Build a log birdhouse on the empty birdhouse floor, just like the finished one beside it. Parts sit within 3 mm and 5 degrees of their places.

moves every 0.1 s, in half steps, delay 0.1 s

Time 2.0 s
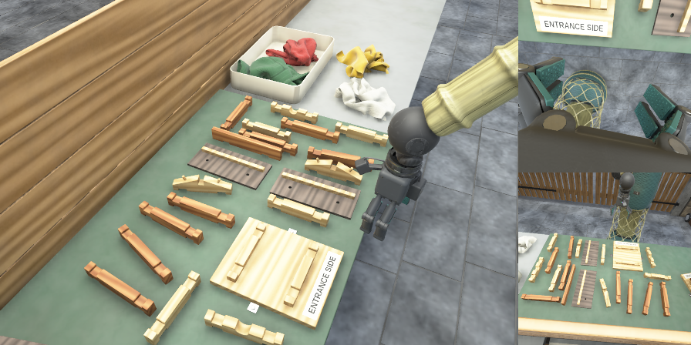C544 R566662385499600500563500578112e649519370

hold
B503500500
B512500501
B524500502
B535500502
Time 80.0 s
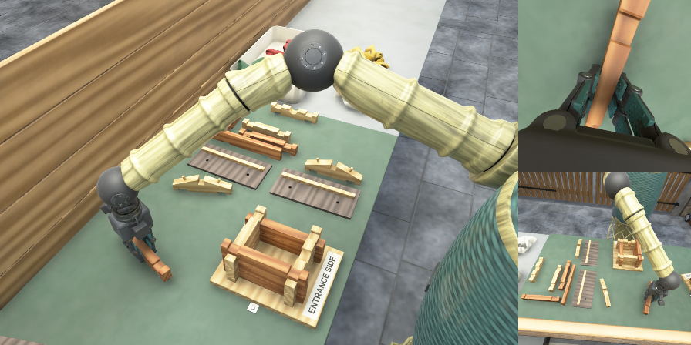C544 R423705397499600501572500570023e527591423

R538402503500492500500e544430524
R554408503498490498500
R572422504498490498500
R586436504500490498500
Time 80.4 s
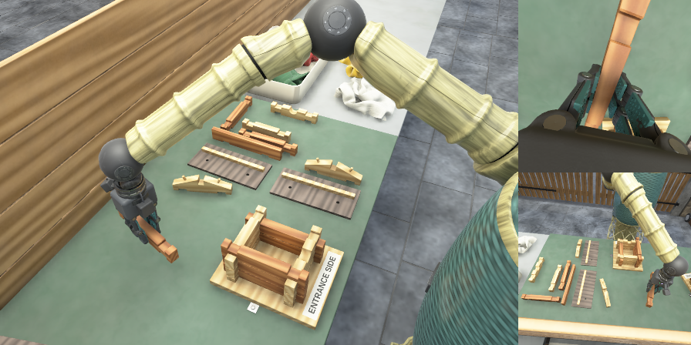C544 R431685397499600501568500573023e536575428

R596450503500490498500e571430537
R602462503498490498500e572442543
R606476506498490498500e573446541
R608484506498490498500e571452537
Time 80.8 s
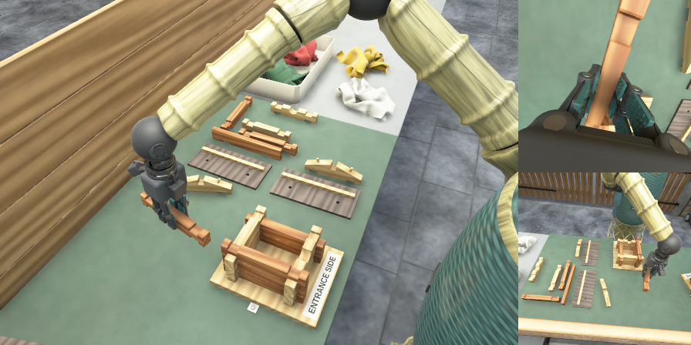C544 R451673398498600501562500578023e551559435

R610490504500490498500e571456535
R610494506500490498500e571462533
R610498506500490498500e570466530
R610502506498490498500
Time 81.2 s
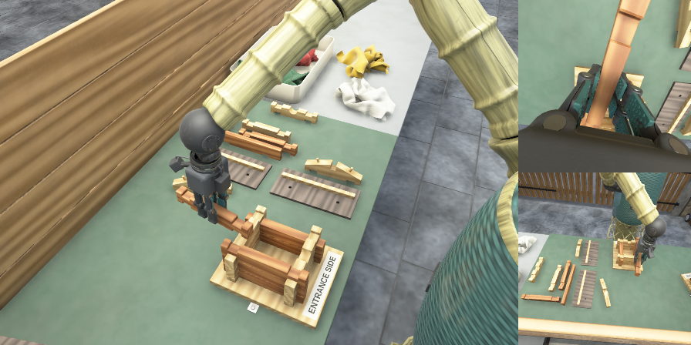C544 R474671399498600501556500583023e567549442

R610504504498490498500
R610506506500490498500e568476524
R604512505500490498500
R592518504500490498500
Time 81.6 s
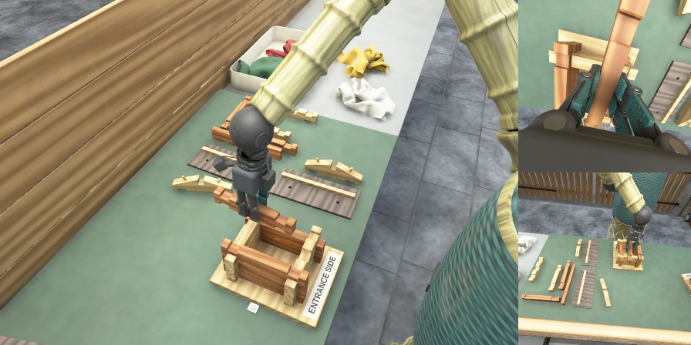C544 R497672400498600500550500587023e582542448

R570526502500492498500
R544528500e511504511
R520518500500498498500e501508510
Re500504504
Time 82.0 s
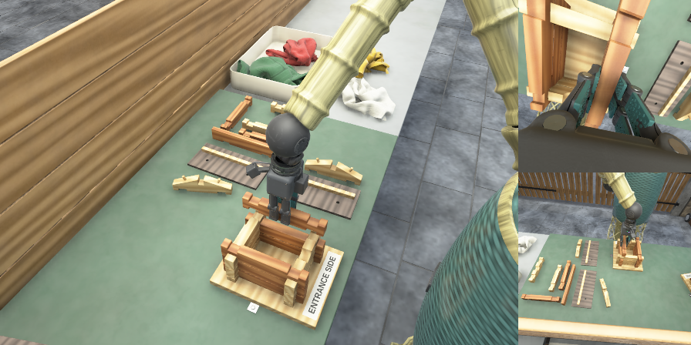C544 R513677401499600501545500589023e589540450

hold
hold
hold
R500500500
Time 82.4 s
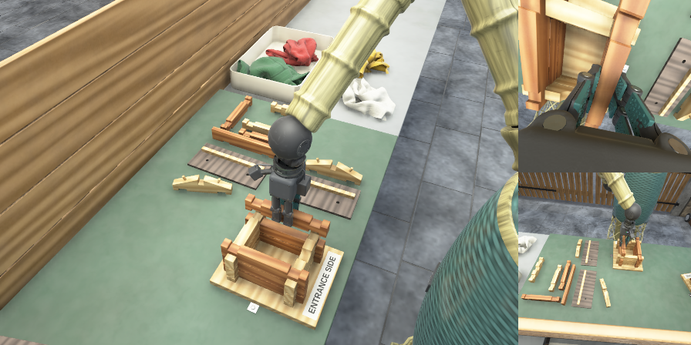C544 R514678401499600501545500590023e589541451

R500510502
R498526502
R496534502
R496532500
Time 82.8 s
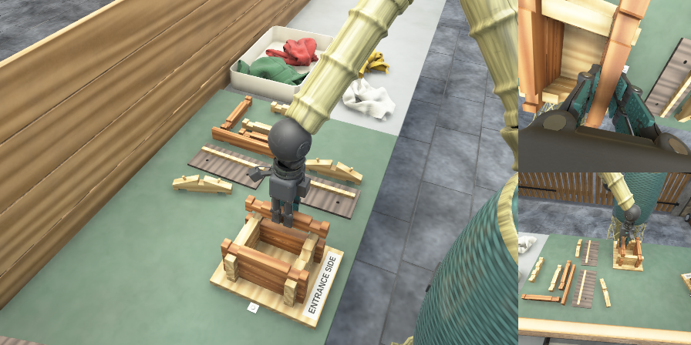C544 R513680402499600500545500590023e588542450

R500524500
R502518500
R500514500
R500510500
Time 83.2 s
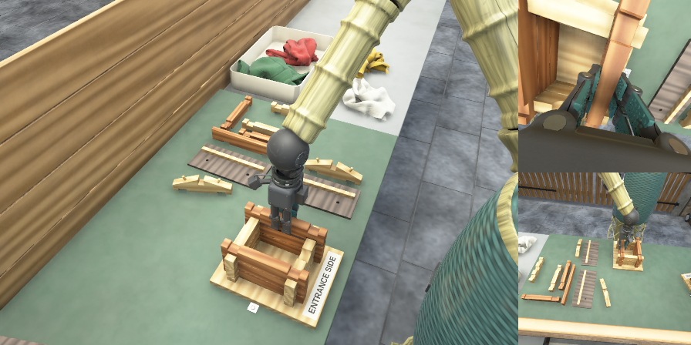C544 R513686402499600500545500590023e583543449

R500506500502500502516
hold
hold
hold
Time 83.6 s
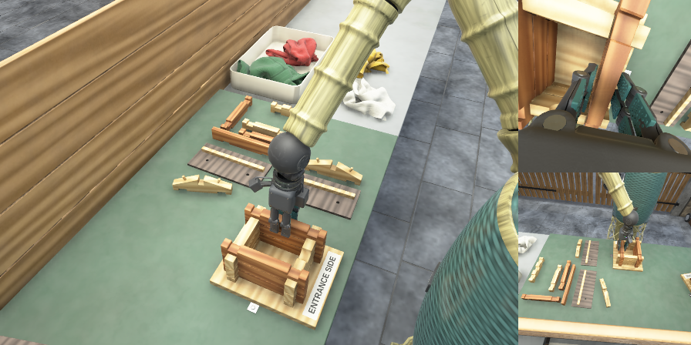C544 R513688402498600501545500590040e582543448

R500482500e515500511
R500448500
R498434522
R497444560e564502542
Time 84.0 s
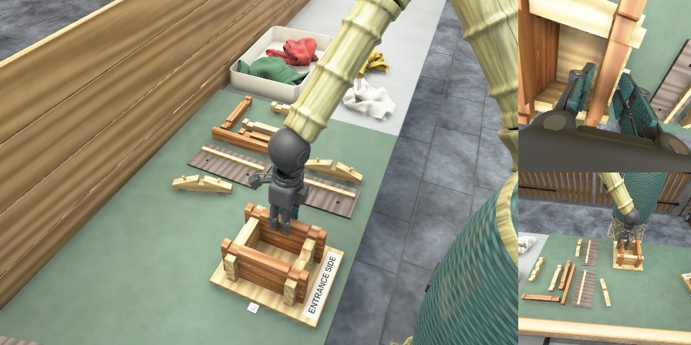C544 R513683402498600501545500589039e586542449

R494466594498500498503
R492490608
R492502610e543532552
R492508608e538534548
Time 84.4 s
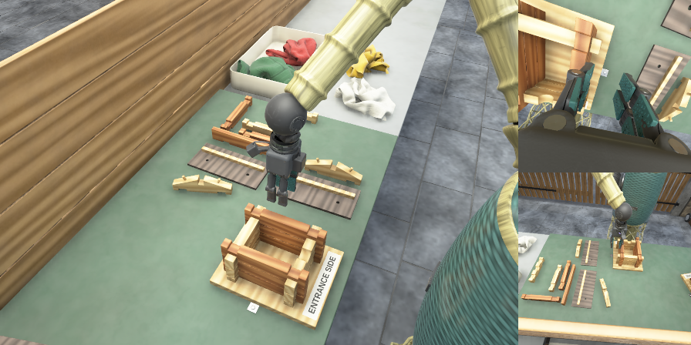C544 R512675419499600500545500590042e599544460

R492514608e532536543
R492518610502502500500e526536541
R490518610e525536538
R492520608e521538536
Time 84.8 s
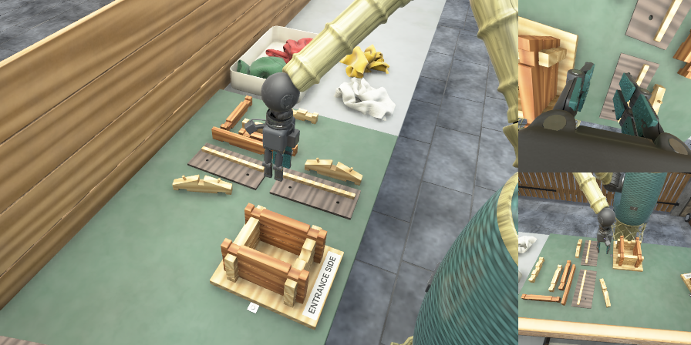C544 R510677443499600500545500589042e607552470

R492522606500500500500
R492522610
R492524608e509538529
R492522606e506540527
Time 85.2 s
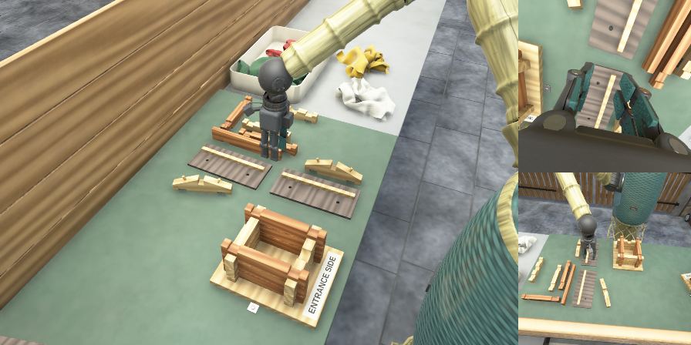C544 R509682467499600499545501589042e611561478

R492524606e502542526
R492524608e500544524
R490526608502502500500e494544522
R490526606e490544521
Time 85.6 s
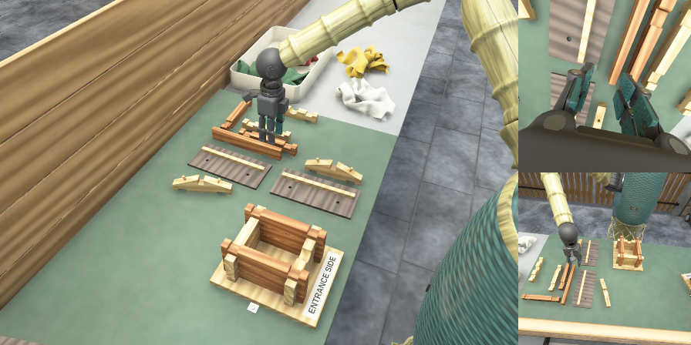C544 R507687490499600500545501589042e612570484

R491524602e488542519
R491526598502500500500e484542517
R492526584e483542514
R494524564
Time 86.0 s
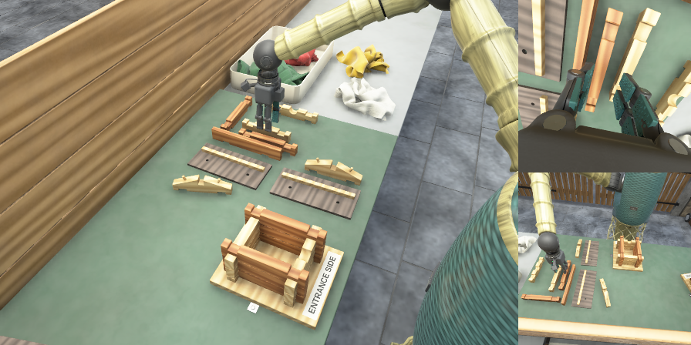C544 R506692513500600499546500589042e610580488

R497518538
R497506514
hold
hold
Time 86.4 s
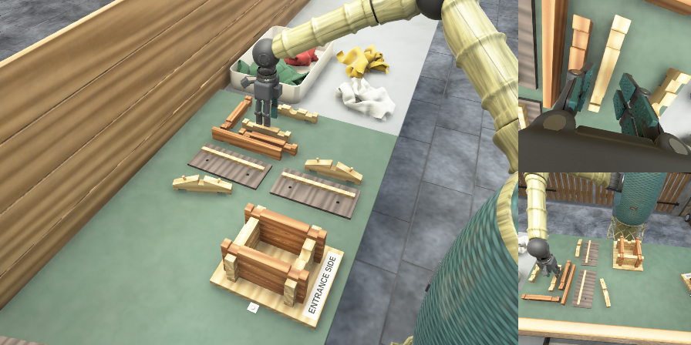C544 R505697523500600500546500589042e608586490

hold
hold
hold
R498498496
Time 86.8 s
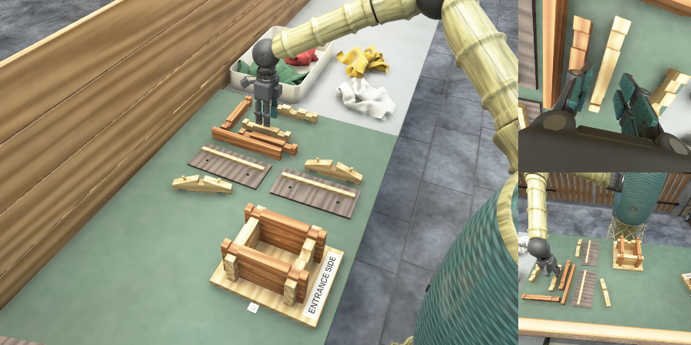C544 R505696523500600500546500589042e608585490

hold
hold
hold
R500520502
